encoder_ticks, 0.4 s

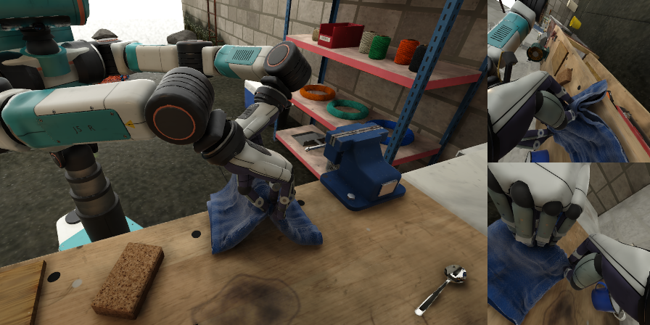R joints 105 11 -85 39 99 -58 -29, 782 -34 256, 17 -6 -98, 62 78 6, 1, tips 14 46 117, 17 62 122, 2 61 124, -12 54 119, -28 56 107. L joints 104 10 -83 30 129 -87 -105, 700 24 255, 28 -24 -93, 50 86 -7, 3, tips 12 -33 122, 22 -51 120, 3 -51 125, -12 -47 119, -28 -50 106. Torso joints 276. Camera 914 -318 566, -44 69 -58, 84 55 2
3244,2174,1076,2487,3172,1383,1719,1,14,46,117,17,62,122,2,61,124,-12,54,119,-28,56,107,3229,2167,1107,2388,3521,1059,854,3,12,-33,122,22,-51,120,3,-51,125,-12,-47,119,-28,-50,106,276

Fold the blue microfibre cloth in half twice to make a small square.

3320,2259,1042,2619,3203,1349,1786,0,20,72,101,20,38,114,4,47,117,-13,54,119,-28,55,108,3294,2219,1078,2541,3569,1102,961,0,21,-75,98,19,-30,109,6,-37,117,-12,-47,119,-28,-50,106,273
